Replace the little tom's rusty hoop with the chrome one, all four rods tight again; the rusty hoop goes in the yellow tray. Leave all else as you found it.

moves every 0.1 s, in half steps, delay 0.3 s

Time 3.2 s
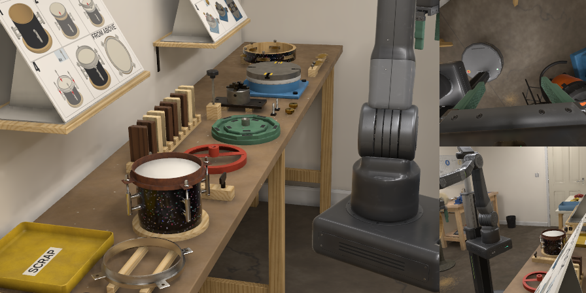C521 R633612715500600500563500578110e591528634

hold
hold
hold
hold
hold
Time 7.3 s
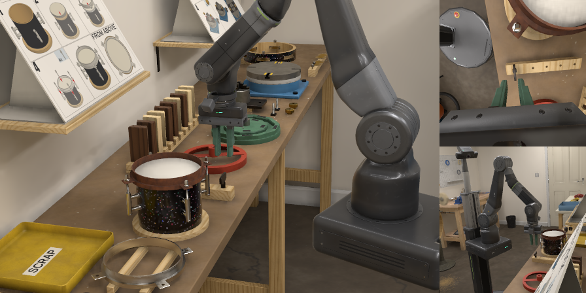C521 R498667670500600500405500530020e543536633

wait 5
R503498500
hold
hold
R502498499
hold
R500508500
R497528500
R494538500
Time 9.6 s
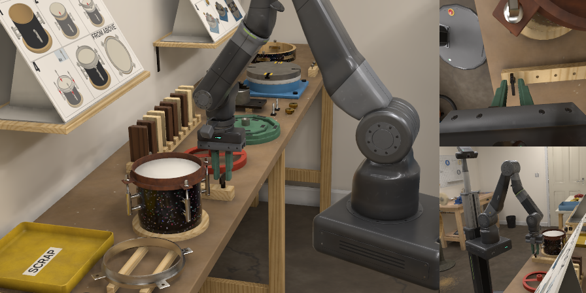C521 R497683670500600500405500530020e531543638

R502498499501498502480
R502498499
R502498499500500500500
hold
hold
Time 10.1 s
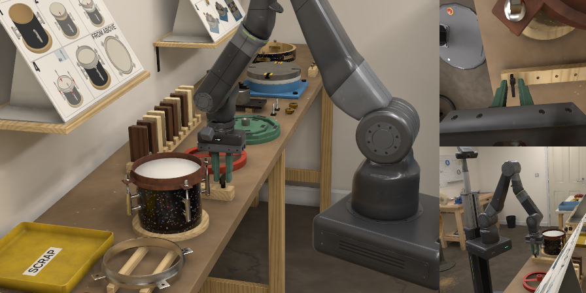C521 R497684670500600500404500529020e530544638

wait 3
R503492500
R503482500
R502472499
R502464499500502500500
R502460499500514500500
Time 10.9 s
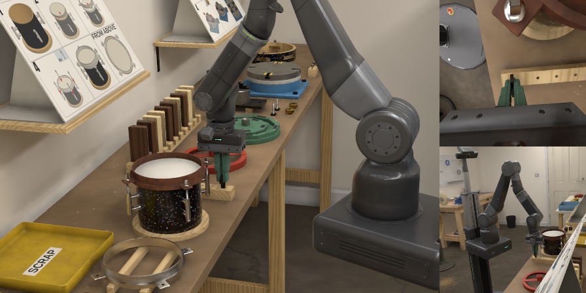C521 R497683670500600500404500530005e530544638

R503458500500526500500
R503456500500534500500
R502454499500538500500
R502454499500538500500
R502454499500536500500
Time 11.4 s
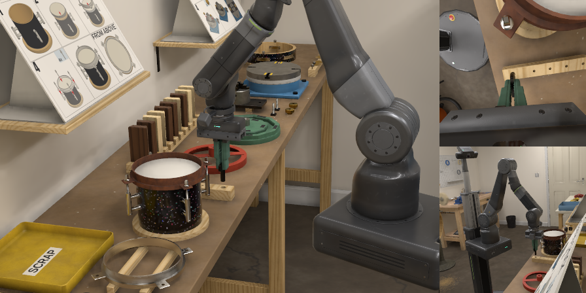C521 R497674670500600500408500539005e537539635

R503456500500536500500
R502456499500538500500
R502454499500538500500
R502454499500536500500
R500458497500536500500
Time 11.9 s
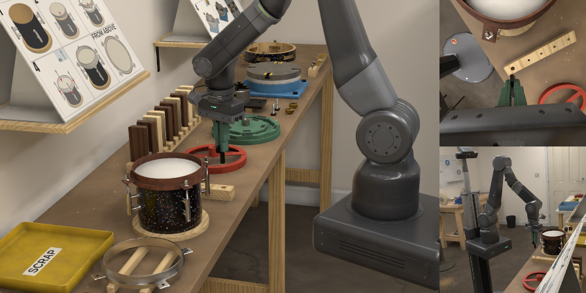C521 R497662670500600500427500568005e546534632

R498462494500536500500
R495466488500536500500
R494472481500538500500
R492478475500538500500
R490482469500536500500
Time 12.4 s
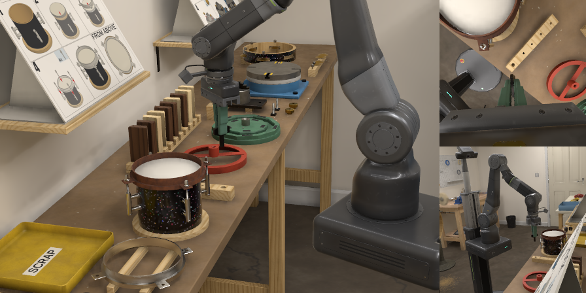C521 R497651669500600500454499589005e553531628

R486488465500536500500
R485492460498536501500
R485494458498536501500
R485494458500538500500
R485496458500536500500
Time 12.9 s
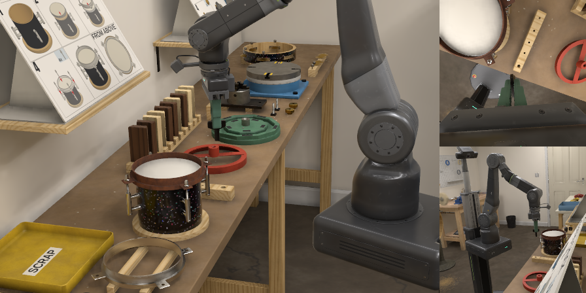C521 R494645662500600501487499599005e556530624

R485498460498534501500
R488504468498528501500
R492510478500520500500
R497516487500510500500
R500516497
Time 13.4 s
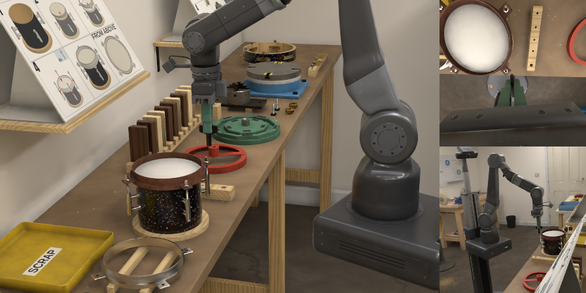C521 R489644651500600501521499598005e556529621

R503512500
R503510500
hold
hold
hold
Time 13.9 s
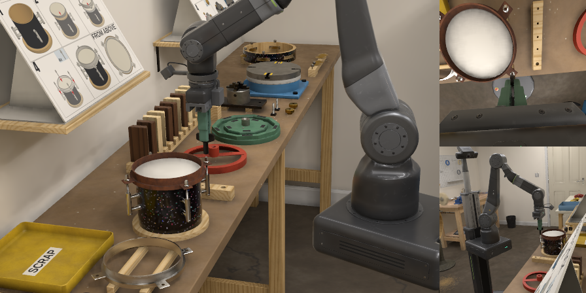C521 R488648648500600501530500595005e553530620

R501500502
R501502502
R502506499
R502506499
R503506500
R503508500
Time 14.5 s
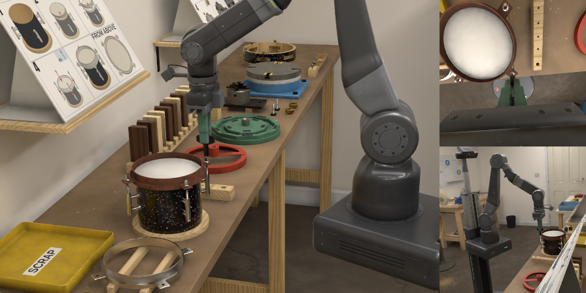C521 R488649648500600501530500595005e553530620

R503508500
R503508500
R503506500499500498500
hold
hold
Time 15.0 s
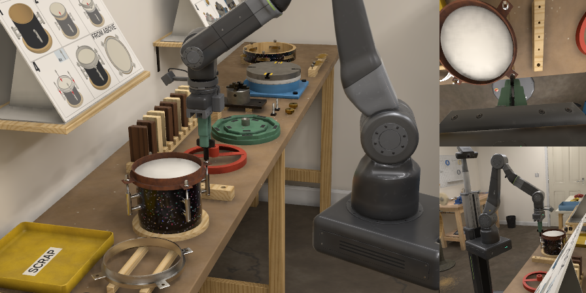C521 R488652648500600501530500595005e551531621

hold
R503498500500482500500
R503498500500460500500
R503498500500438500500
R503498500500424500500
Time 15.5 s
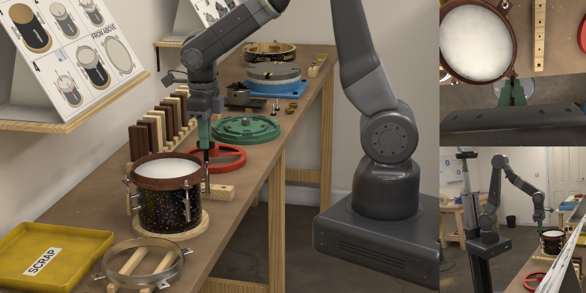C521 R488653648500600500530500595005e550531621

R503498500500424500500
R503498500500434500500
R503494500
R503490500500498500500
R503490500
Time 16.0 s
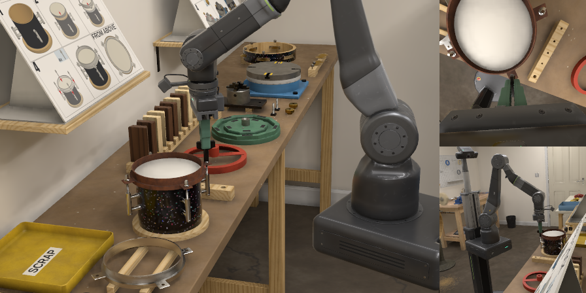C521 R488652648500600500476500597005e550531621

R503496500500504500500
R503498500
hold
hold
R503490500
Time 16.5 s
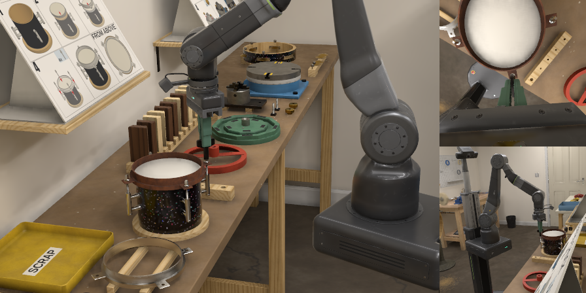C521 R488651648500600500464500593005e551531621

R499482498502502499500
R482474489502512499500
R459472477500524500500
R439482465500532500500
R425492459500534500500
R420496455498534501500
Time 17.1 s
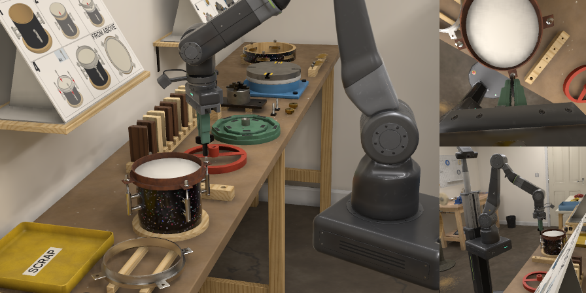C521 R486648647500600500468500595005e552531620

R420494455498534501500
R420494455498534501500
R420494455501534502500
R424496457501532502500
R431496462498530501500
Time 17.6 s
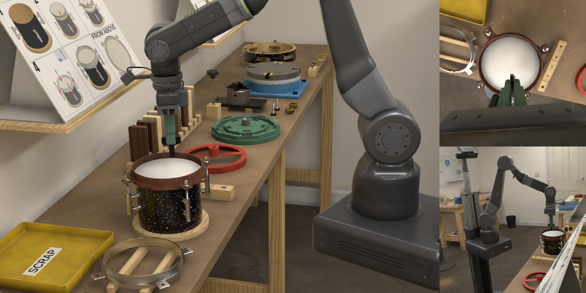C521 R466645637501600500498500600005e540535617

R446502470498524501500
R461510478498518501500
R481514487
R496516495
R503512500
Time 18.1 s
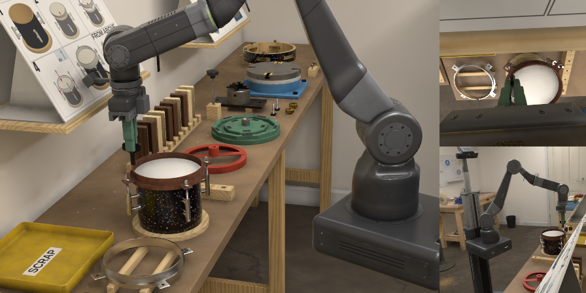C521 R446645626501600500526500596005e527543613

R504508502
R503504500
R503500500
hold
hold
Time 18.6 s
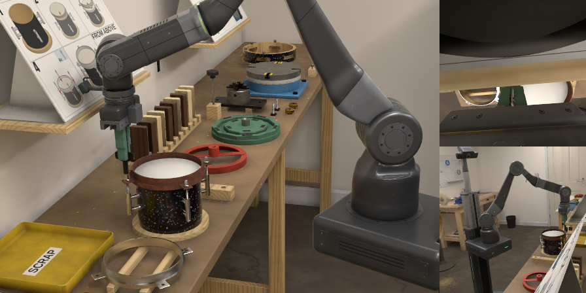C521 R444649625500600500530500595005e524545612

hold
hold
R504498502
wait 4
R503500500
R503502500
R503506500
R503506500
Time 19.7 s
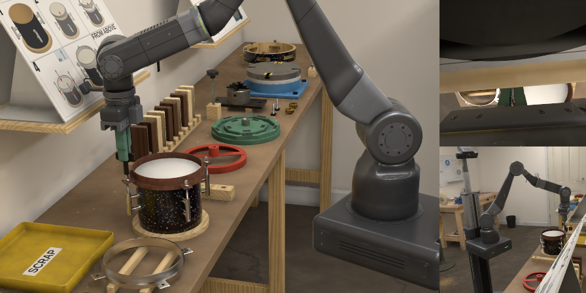C521 R444649625500600500530500595005e523545612

R503506500
R504506499
R506506500
R504504502
R503502500
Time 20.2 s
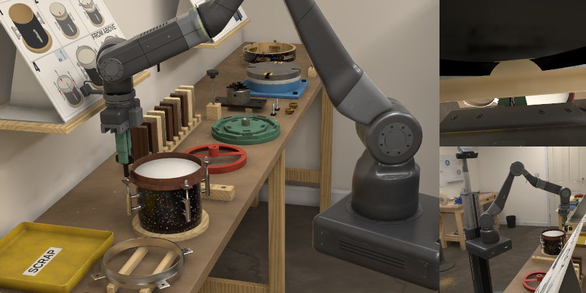C521 R444651625500600500530500595005e523545612

hold
hold
hold
R504498502501482502500
R504498502500460500500
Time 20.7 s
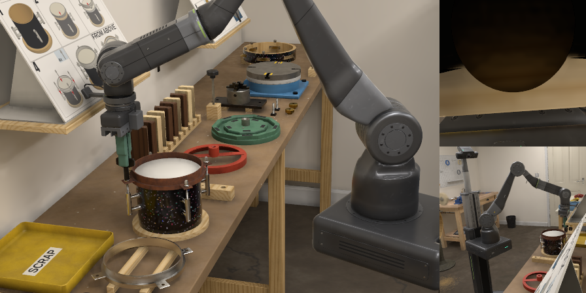C521 R444653625500600500530500595005e522546612

R504496499500438500500
R503496500500424500500
R504496502500424500500
R504496502500436500500
R504492502
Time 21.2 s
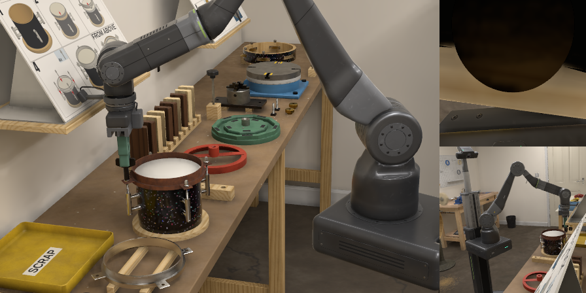C521 R444653625500600500497500600005e522546612

R504488502502496499500
R504490502502506499500
hold
hold
R504490502
